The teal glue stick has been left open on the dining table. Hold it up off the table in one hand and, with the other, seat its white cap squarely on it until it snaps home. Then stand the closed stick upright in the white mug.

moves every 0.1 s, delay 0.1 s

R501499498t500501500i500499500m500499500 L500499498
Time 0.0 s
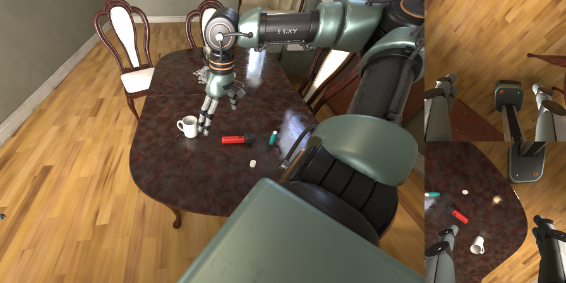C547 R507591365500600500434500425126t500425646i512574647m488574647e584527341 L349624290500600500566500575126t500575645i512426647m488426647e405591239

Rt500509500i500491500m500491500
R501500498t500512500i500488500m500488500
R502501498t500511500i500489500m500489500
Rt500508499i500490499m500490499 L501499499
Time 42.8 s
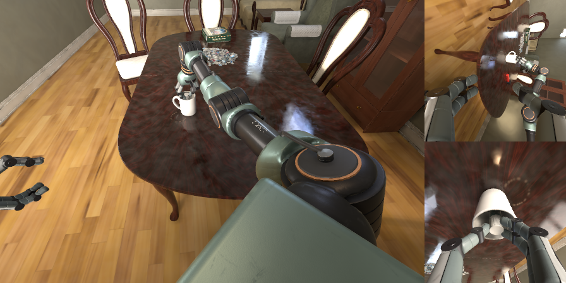C547 R473624445483594530408497460016t500483646i512516646m488517646e514577354 L395599318543550575524413543060t500539646i512462647m488462646e419613230

Rt500505498i500496499m500495498
Rt500499500i500500501m500499500
Rt500498500i500502500m500502500
Rt500497500i500503500m500503500
Rm500503500
Ri500503500
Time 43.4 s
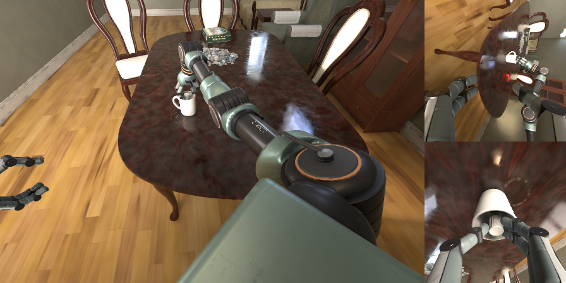C547 R473624445484594530408497460020t500481646i512517646m488519647e514577354 L395599318543550575524413543060t500539646i512462647m488462646e419613229

Ri500503500m500501500
Ri500503500m500499500
R500497498i500503500m500499500
R500494498
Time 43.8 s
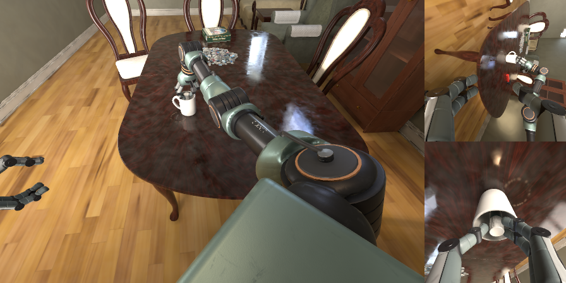C547 R473624445484594530408497460023t500480646i512519646m488521647e514577354 L395599318543550575524413543060t500539646i512462647m488462646e419613229

R500487498501500500500t500494500i500509501m500505500
R501479498502500501500i500507501
R502473498504500502500i500504501
R502469498508500503500
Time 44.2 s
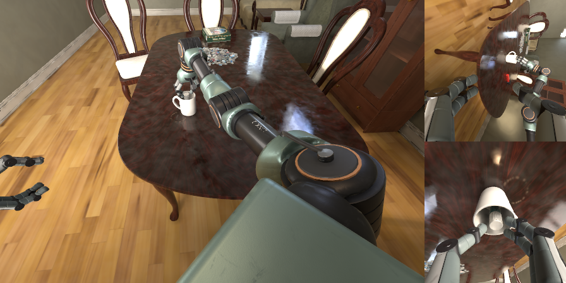C547 R473620445483594531408497460031t500476646i512525646m488523647e515577354 L395599318543550575524413543060t500539646i512462647m488462646e420613229

R501470497513500505500t500492500i500506500m500508500
R501471497516500506500t500487500i500512500m500513500
R501472497517500507500
R500473497517500507500
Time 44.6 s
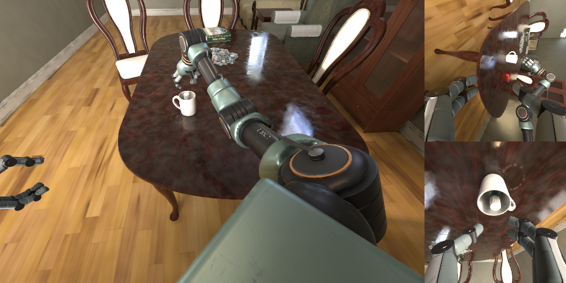C547 R473607445478586547409498460045t500468646i512531647m488530647e522586352 L395599318543550575524413543060t500539646i512462647m488462646e419613229

R500478497514500506500
R500484498510500504500
R500490498505499502500
R500495499502500501500
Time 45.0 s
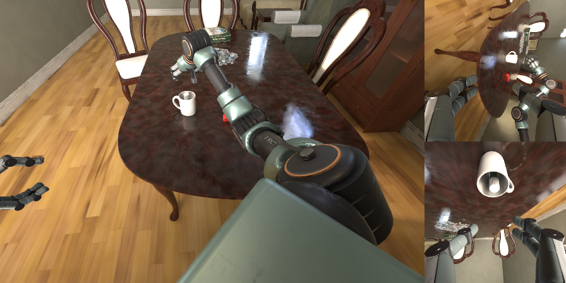C547 R473598444471572563409499459059t500461646i512537647m488537647e531593350 L395599318543550575524413543060t500539646i512462647m488462646e419613229

R501498499
hold
hold
hold
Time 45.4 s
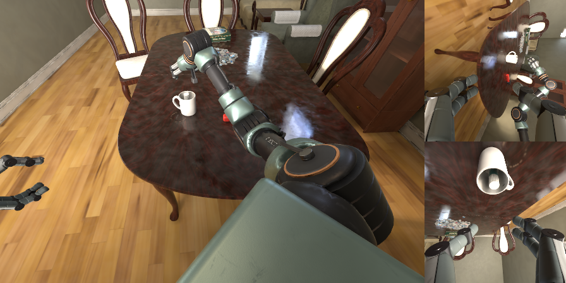C547 R473597444470571564409499459059t500461646i512538647m488537647e532593350 L395599318543550575524413543060t500539646i512462647m488462646e419613229

hold
R500498499
hold
hold
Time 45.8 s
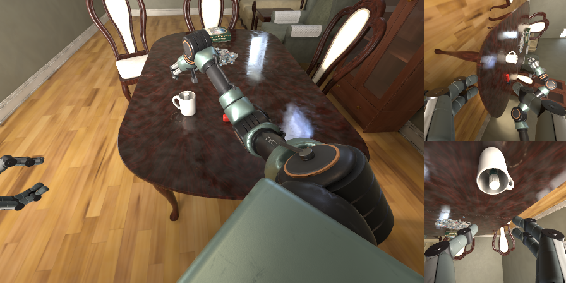C547 R473597444470571564409499459059t500461646i512538647m488537647e532593350 L395599318543550575524413543060t500539646i512462647m488462646e419613229

hold
hold
hold
hold
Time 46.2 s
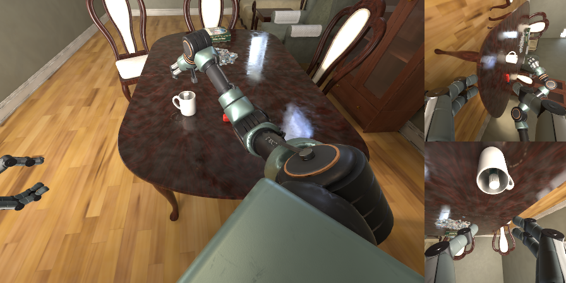C547 R473597445470571564409499459059t500461646i512538647m488537647e532593350 L395599318543550575524413543060t500539646i512462647m488462646e419613229

done
